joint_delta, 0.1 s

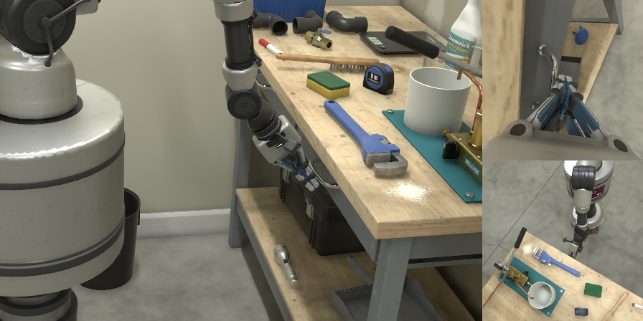R joints 22 72 97 -149 29 80, 559 -282 41, 44 -45 -77, -55 55 -63, 0. Torso joints 99. Camera -875 -930 875, 77 44 -46, 53 -85 7

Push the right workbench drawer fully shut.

R501502490505498496501
